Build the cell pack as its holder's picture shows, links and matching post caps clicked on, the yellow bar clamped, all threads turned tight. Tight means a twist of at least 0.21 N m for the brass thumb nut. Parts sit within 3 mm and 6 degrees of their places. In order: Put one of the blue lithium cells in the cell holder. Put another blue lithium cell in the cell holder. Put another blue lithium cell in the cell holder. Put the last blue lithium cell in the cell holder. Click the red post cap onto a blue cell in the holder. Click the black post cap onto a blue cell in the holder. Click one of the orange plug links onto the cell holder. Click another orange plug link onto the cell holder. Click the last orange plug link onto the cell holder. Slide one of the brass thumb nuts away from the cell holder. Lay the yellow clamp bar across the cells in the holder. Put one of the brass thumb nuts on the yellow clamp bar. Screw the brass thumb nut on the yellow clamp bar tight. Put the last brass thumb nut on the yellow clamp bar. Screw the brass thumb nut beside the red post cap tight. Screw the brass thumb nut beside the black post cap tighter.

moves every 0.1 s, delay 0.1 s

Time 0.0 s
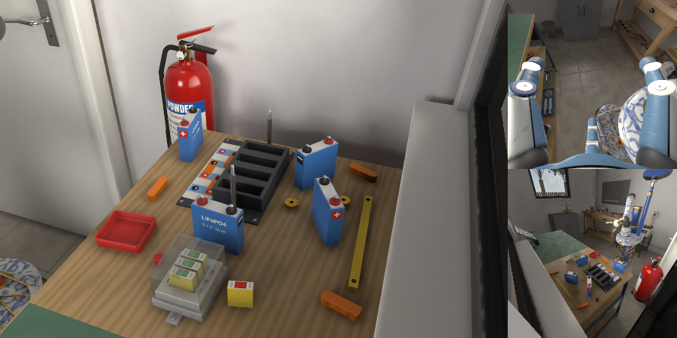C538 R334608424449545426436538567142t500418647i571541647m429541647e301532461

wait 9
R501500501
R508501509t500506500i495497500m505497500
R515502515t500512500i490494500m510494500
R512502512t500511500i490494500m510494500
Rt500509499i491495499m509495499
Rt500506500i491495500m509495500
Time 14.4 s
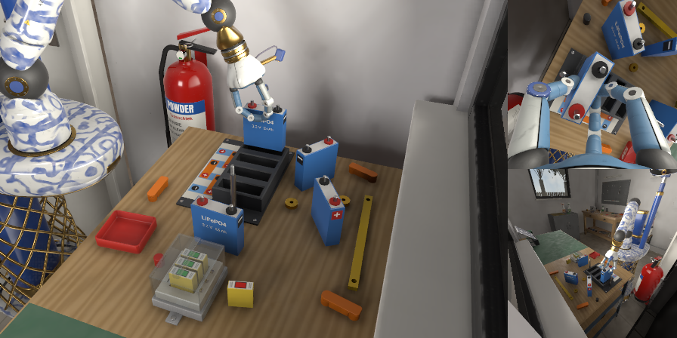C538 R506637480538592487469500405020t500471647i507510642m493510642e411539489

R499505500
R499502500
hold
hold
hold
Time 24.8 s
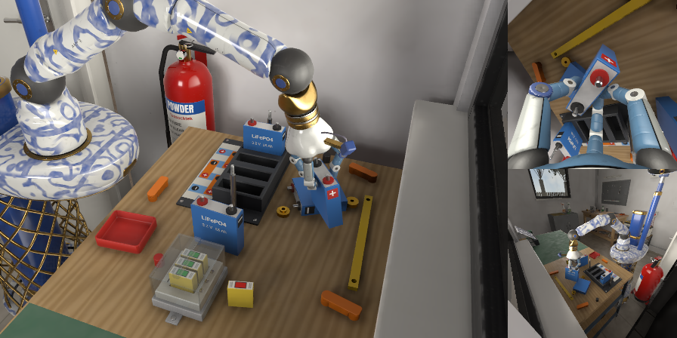C538 R533639426527596508408528471021t500474646i505514640m495514641e444562457

R470468539500474500500
R469470541500473500500
R468473542500472501500
R467475543500471501500
R469480542501472501500
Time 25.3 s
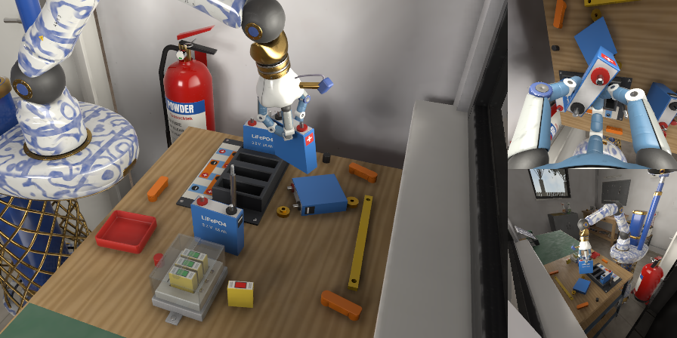C538 R517623447520596519431528433021t500474646i505514640m495514641e429545463

R470486540501474501500
R476500532500479500500
R482513524501484500500
R490524514501490501500i483479483m518479482
R495528506501495501500e505503495
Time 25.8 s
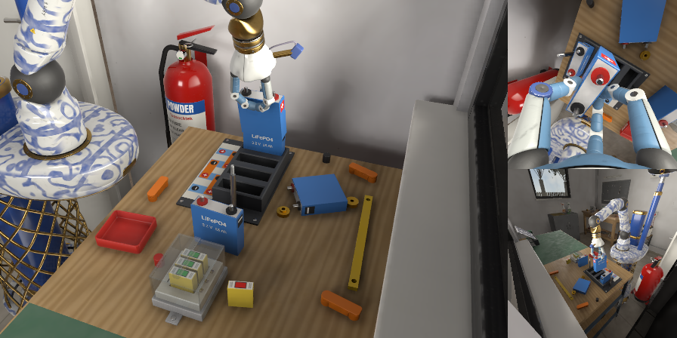C538 R503620465511596526465528411021t500474646i505514640m495514641e420538468

R498523502500498500500e505504494
R499515500
R499508500
hold
R499499499
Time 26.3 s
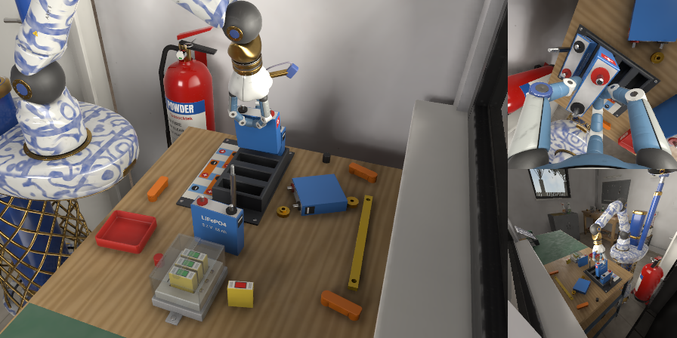C538 R502631467509596526469528409021t500474646i505514640m495514641e422540466

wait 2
R500498500
hold
R500497502498500501500
R500496503496501503500
R501496505493501504500
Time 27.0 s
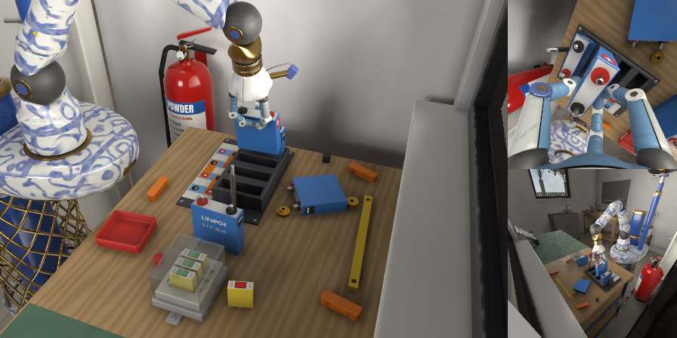C538 R502631467508596525469526409021t500474646i505514640m495514641e422540467

R502498505491500505500
R501501505493500504500
R500503503496500503500
R499504500
R500502500
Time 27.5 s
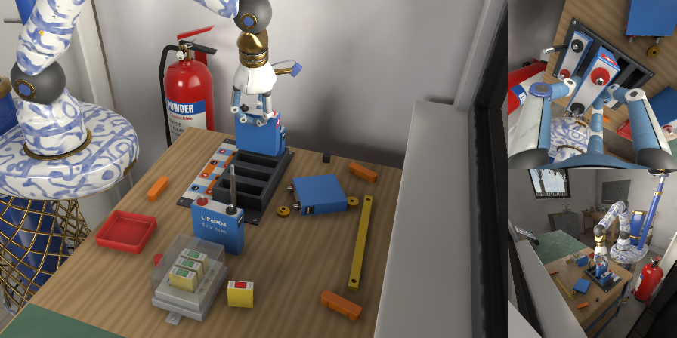C538 R502632469501599513467513407021t500474646i505514640m495514641e425541471

R500500500
hold
hold
R499503499499500500500
R499508499
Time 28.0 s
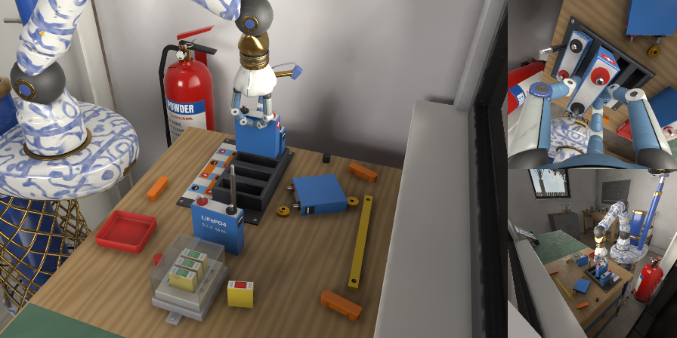C538 R502633469501599513466512407021t500474646i505514640m495514641e426541471

R500512500499500501500
R500514500
R500512500
R499507500
R499502500
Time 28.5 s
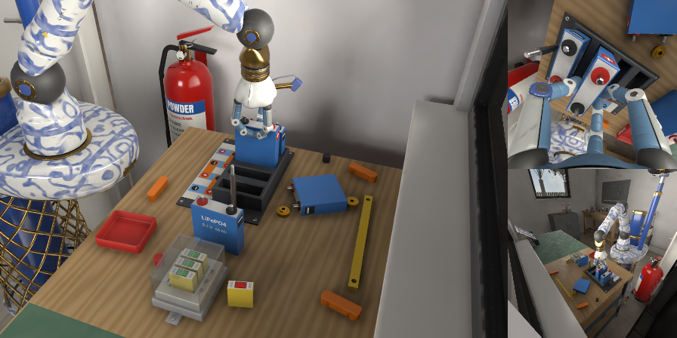C538 R502640469500599511466511406021t500474646i505514640m495514641e428543471

hold
hold
R500504500
R500510500
R500515500
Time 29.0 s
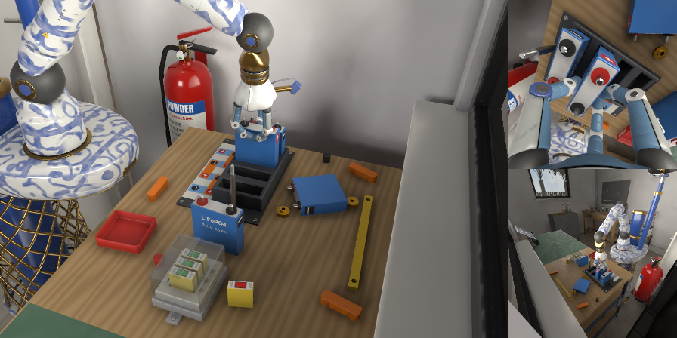C538 R502643469500599511466511406021t500474646i505514640m495514641e429544471

R500516500
R500512500
R499506500
R499502500
hold
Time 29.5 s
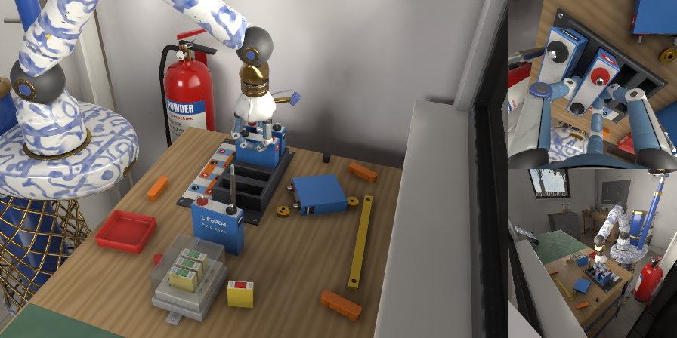C538 R502649469500599511466511406021t500474646i505514640m495514641e432546471

hold
R500504500t500529485i483484486m517484485
Rt500514494i497492497m504492496
Rt500497499i515504504m485504504
R499501499t500490501i523508506m477508506
R499495499t500489501i524508506m477508506
R499487499t500491501i519502503m482502503
R498478495499500498500i508498501m492498500
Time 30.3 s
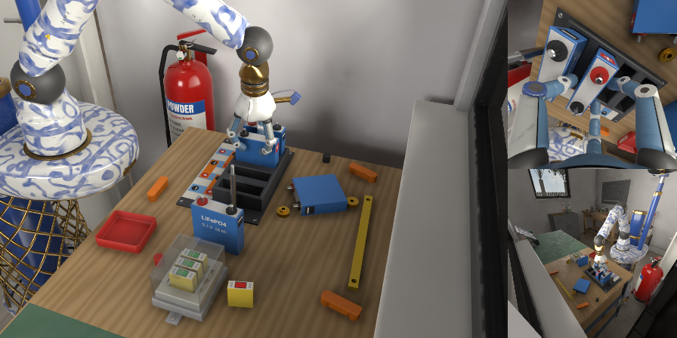C538 R502648468500599512466511406052t500465646i526521646m474521647e431545470

R495471489497500496500m497497500
R490468479495501493500t500501500
R486470468493502488500t500502500
R481477457490503484500
R477485450488503483500
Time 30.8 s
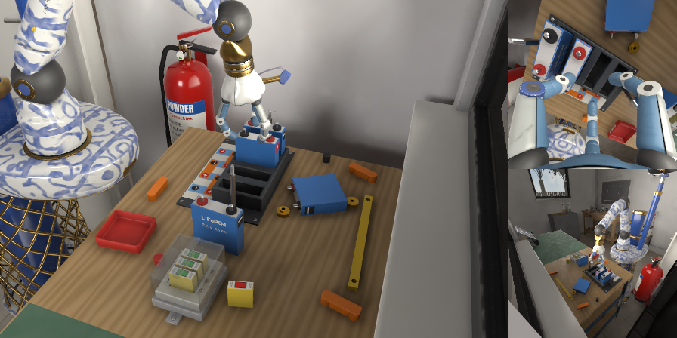C538 R498633457515599503466508406057t500463647i532518647m469518647e419537471

R476491445489502486500
R476495444491502490500
R476499443494502495500
R477503445496502498500
R480504451497502498500
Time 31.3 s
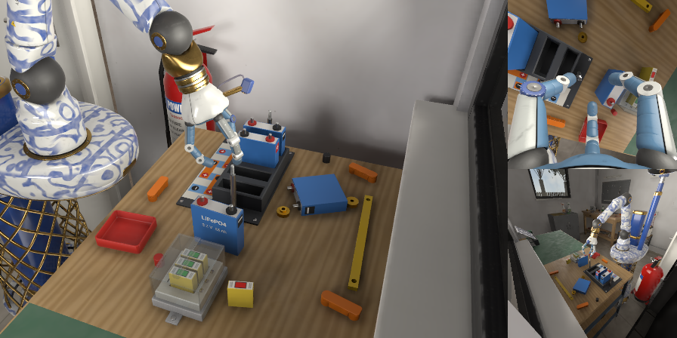C538 R486630427534593488463501407056t500464647i531518647m469518647e402531469

R483504459498502498500
R488503472498501498500
R493503482498501498500
R497502492
R499500498
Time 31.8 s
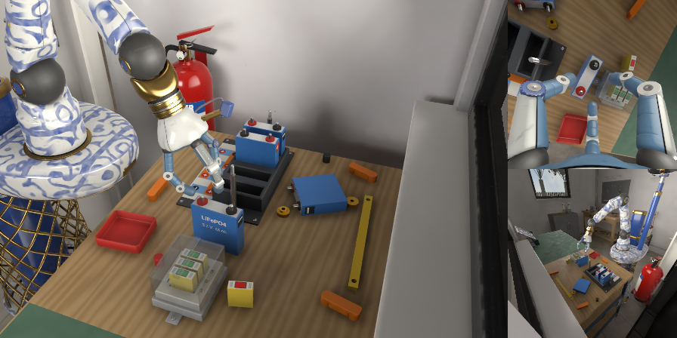C538 R480632411537591484461500408056t500464647i531518647m469518647e402532464

hold
hold
R501508499t500497500i502501500m498501500
R502517498500501500500t500496500i503502500m497502500
R503527498500502500500
R504532498
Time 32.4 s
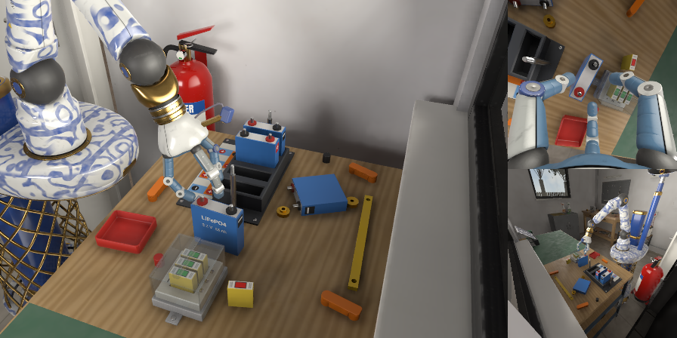C538 R480635410537591484461500408060t500462647i533519647m467519647e404533463

R504530498500501499500
R503524498
R502515499
R502508500
R501503500
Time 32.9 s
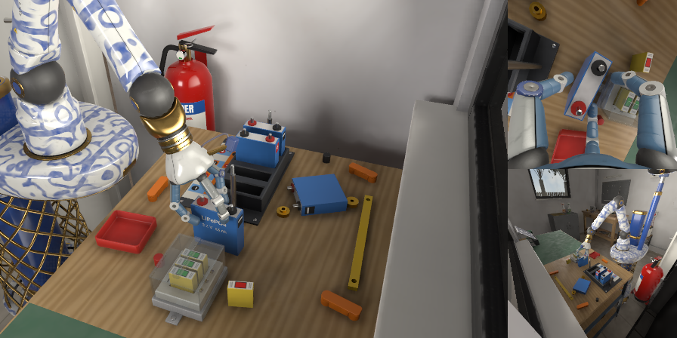C538 R482649409537591483459500409063t500460647i534520647m466520647e411537457

hold
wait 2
Rt500506500i495497500m505497500
Rt500511500i491494500m510494500
Rt500512500i490494500m510494500
Rt500512500i490494500m511494500
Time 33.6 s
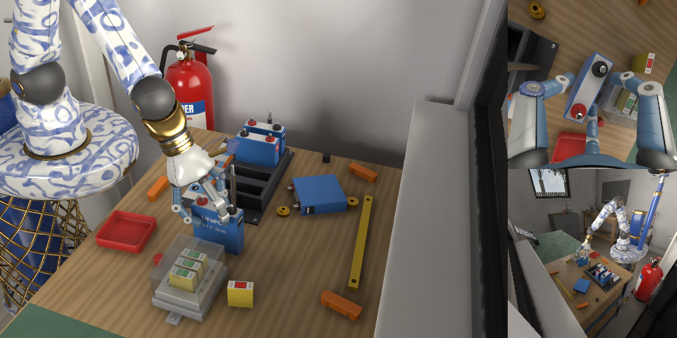C538 R482650409538591483459500409054t500465647i531518647m470518647e411537457

Rt500507500i490494500m511494500
Rt500506498i494496498m506496498
Rt500518492i481488489m519487489
Rt500530484i470481478m529480478
R500498499t500533481i470479477m530479476
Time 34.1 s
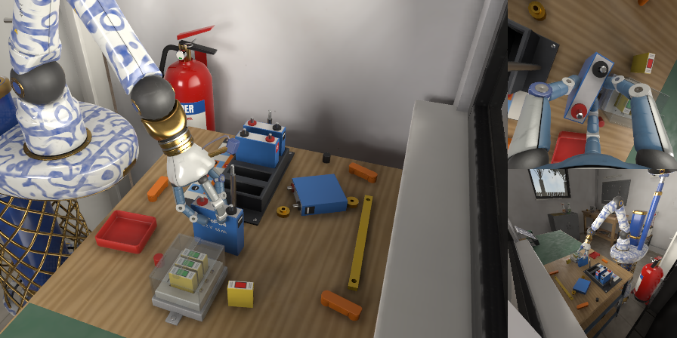C538 R482650409538591483459500409033t500472647i519513646m482513646e411537457

R499495499t500536480i478478482m523478481
R500488501i488478488m513478486
R501478503t500534481i489477488m513477486
R502467507i490476488m512476486
R503456512500499500500
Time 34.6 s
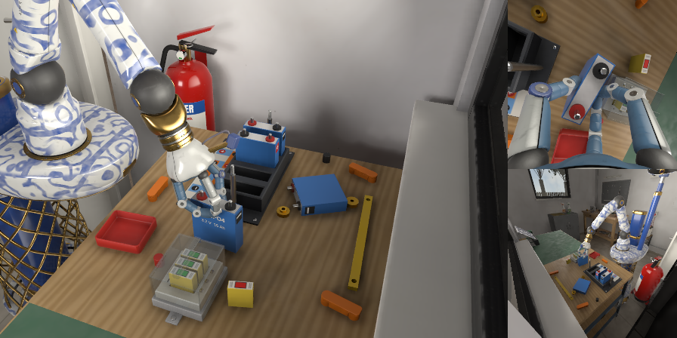C538 R482646410538591483459500409020t500473647i506512641m494512641e410536459

R505450518t500535480i492475488m511476486
R507448523500499500500i493475488m510475487
R509451528500499500500
R511454532500498500500i495475489m508475488
R513463538501498500500
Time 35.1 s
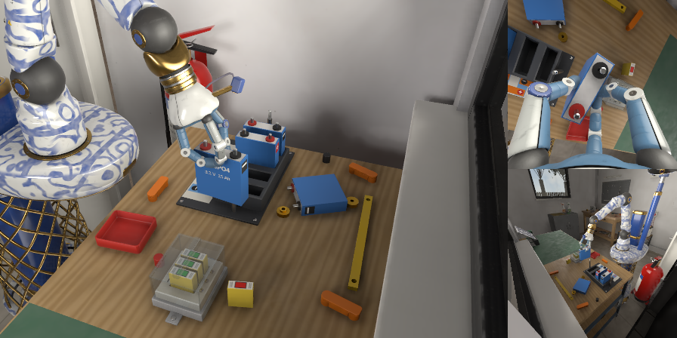C538 R485621420538591483460500408020t500472647i506511641m494511641e399530470

R515475544501498500500t500537479i496474490m506475488
R516489547500497500500i497474490m505474489
R516501549500497500500i498474491m504474489
R515513545501498500500i499473490m503474489
R511524535501498500500
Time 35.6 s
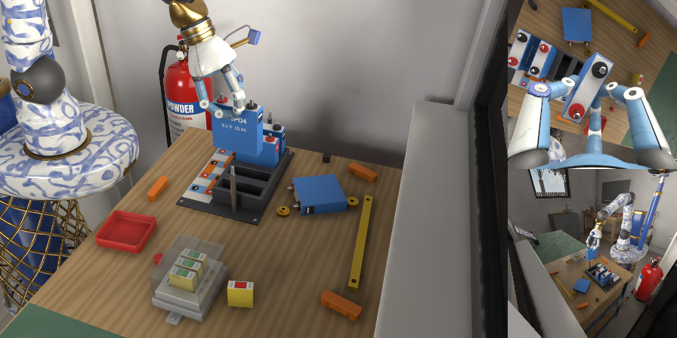C538 R493611443538591485464499407020t500471647i507511641m493510642e394529475

R507531523
R504533512
R501528505t500538478i499474491m503474490
R499520501
R499511500
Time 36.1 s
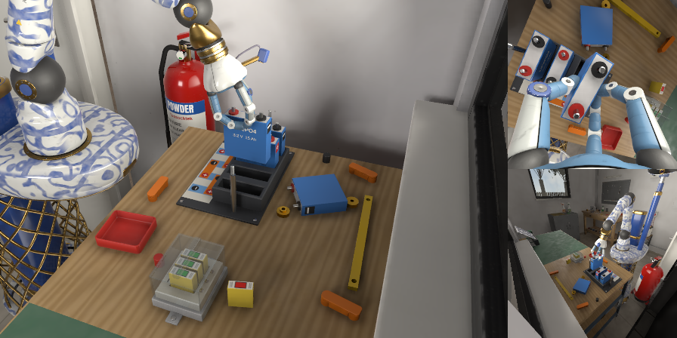C538 R497627454538591486466499406020t500471647i507510641m493510642e402531476

R499504500
R499501500
hold
hold
hold
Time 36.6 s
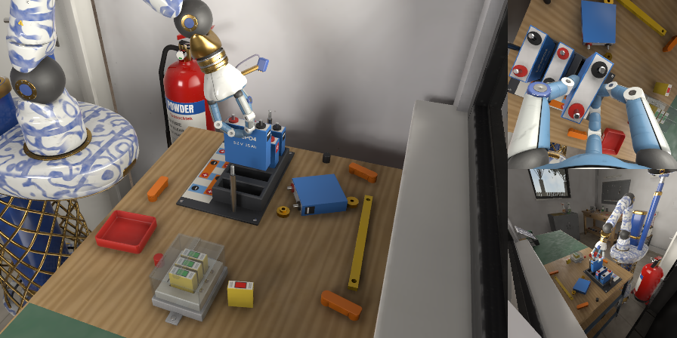C538 R496631454538591486466500406020t500471647i507510641m493510642e403531475

R501504502500498500500
R503511503500497501500t500539477i500474492m502474490
R503516503500497501500
R502517502
R500514501500499500500
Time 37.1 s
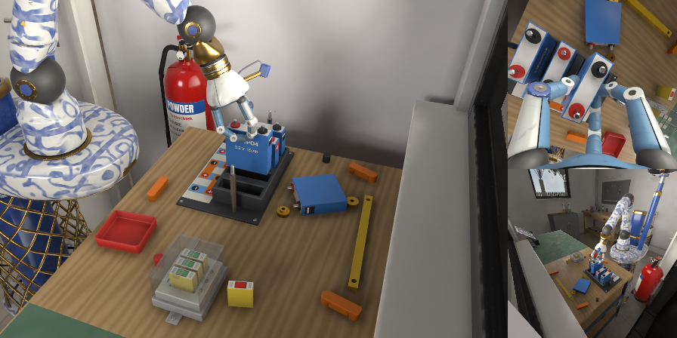C538 R497635455538592487469499405020t500471647i507510642m493510642e407532475

R500509501
R500504501
hold
hold
hold
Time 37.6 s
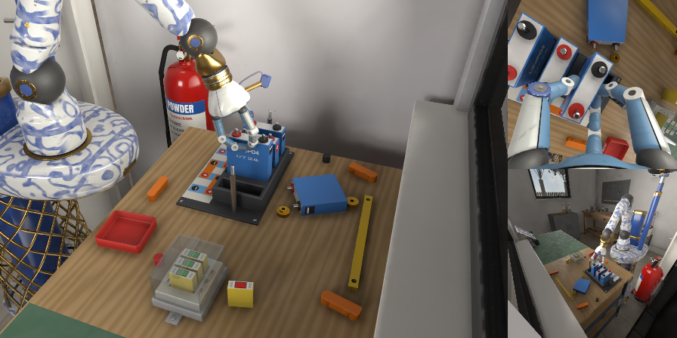C538 R498640455538592487470499405020t500471647i507510642m493510642e410533475

R499504500
R499510500
R500516500
R500517500
R500512501
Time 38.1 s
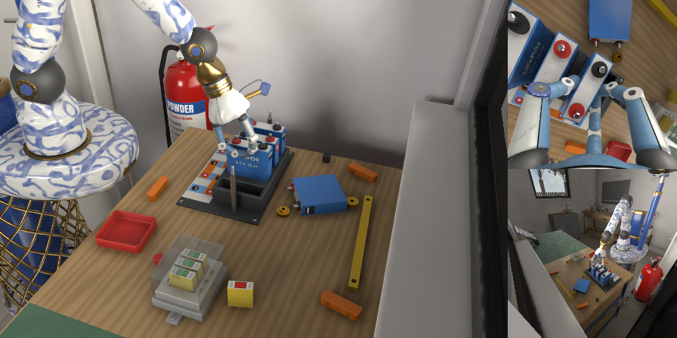C538 R498646455538592487470499405020t500471647i507510642m493510642e413534475

R500506501
R500502501
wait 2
R501503501t500522491i498489497m504489496
Rt500499500i499500500m501500500
Ri501500500m499500500
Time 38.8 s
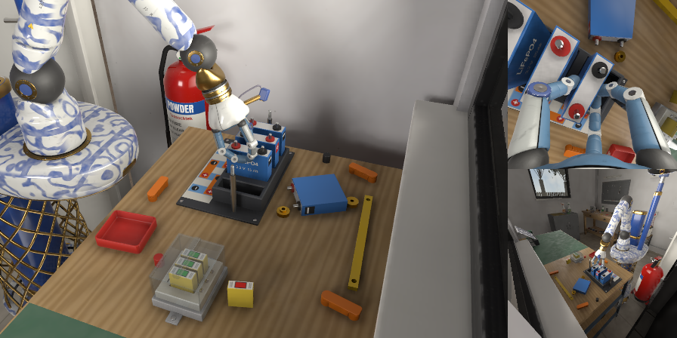C538 R497648455538592487470499405020t500471647i507511642m493511642e415535475

R501501500t500498500i502500500m498500500
R500495501t500498500i503500500m497500500
R499487501500499500500t500498500i503500500m497500500
R501475500499496500500t500492500i517506503m484506503
R506467498498492500500t500488500i526509504m474510503
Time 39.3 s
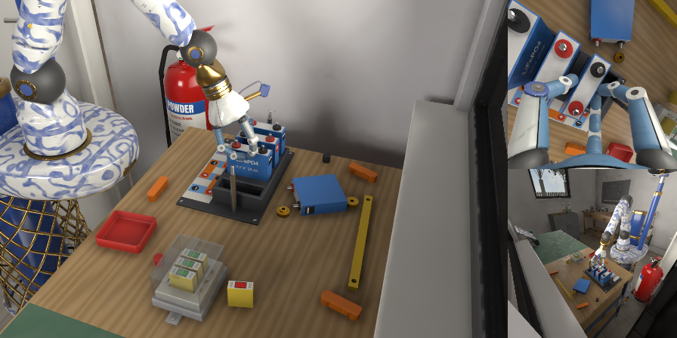C538 R497645456538592488471499404027t500467647i510513642m490512643e413535474

R518465495496484500500t500484499i527510503m469512502
R530469491494476499500t500483500i522509502m476510502e503502484
R542481488492469499500t500483500i518509501m482508501e518510476
R550496486490464498500t500483500i517509501m485508501
R550515486491465497500t500483500i517509500m485508500
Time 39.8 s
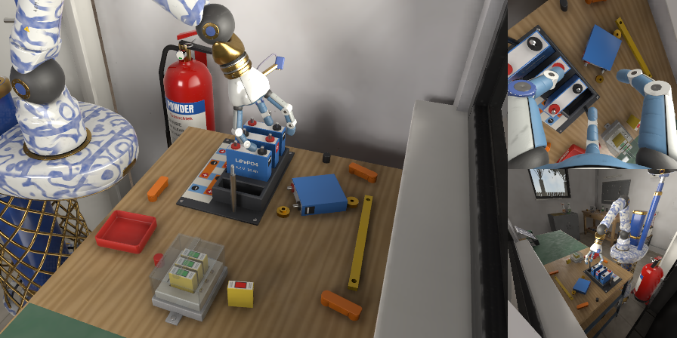C538 R512631452543590495512489401092t500443647i544526647m454527647e413535468

R545529487493468497500t500482500i517509500m484509500
R536536489495474497500t500486500i517509499m484509499
R526536492496481497500t500489499i512507499m488507499
R516528496497488498500t500495499
R509519498498493498500t500499500
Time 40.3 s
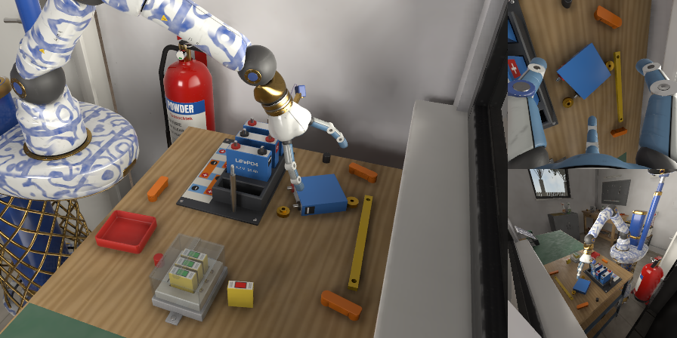C538 R532646447545589507555478420142t500419647i568539647m432539647e431550452

R503510499t500502500
hold
Rt500501500
hold
R500501500
R501505500
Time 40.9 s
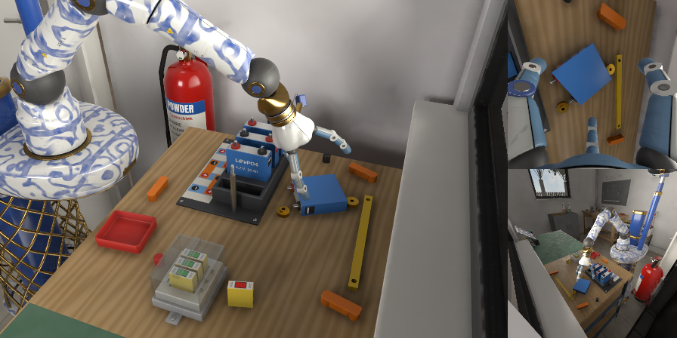C538 R534649447547588508558476422142t500420647i569540646m430540646e434554449

R502510500
R503516500500501500500
R504520501
R504520501
R503518501
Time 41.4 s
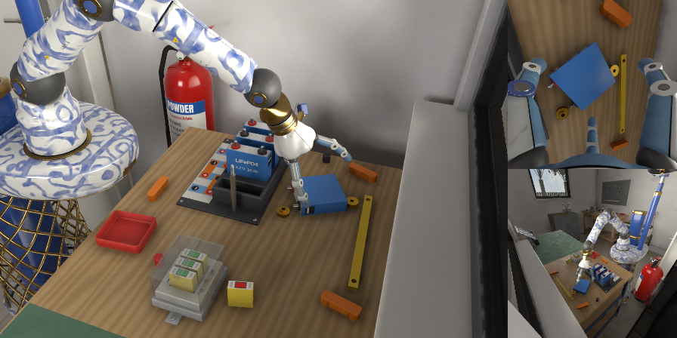C538 R535656447546588507558476422142t500420647i569540646m430540646e437557449

R502516500
R502514500
R502511500
R501507500
hold
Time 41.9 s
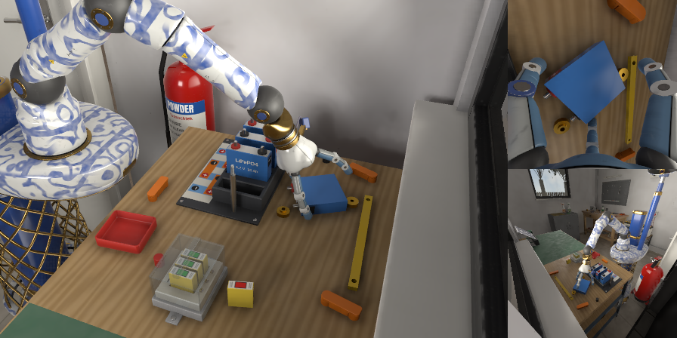C538 R536664447547588507558476422142t500420647i569540646m430540646e441562448

hold
hold
R500500500t500506500i495497500m506497500
Rt500511500i490494500m511494500
Rt500511500i490494500m511494500
Rt500509500i490494500m510494500
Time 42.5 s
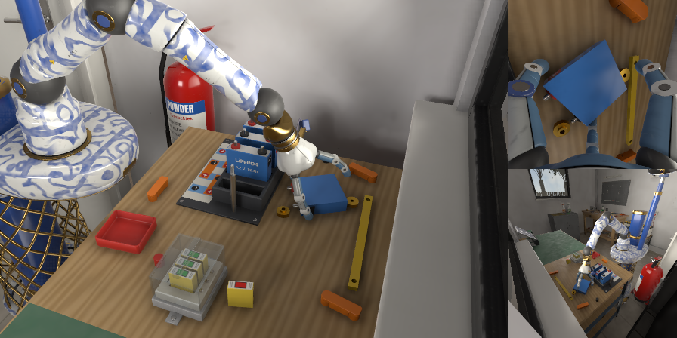C538 R536665447547588507558476422131t500426647i564537647m436537647e441562448

Rt500506500i490494500m511494500
Rt500505500i490494500m500499500
Rt500497500i490494500m499501500
Rt500502501m511493501
Rt500517501i477487497m532481498
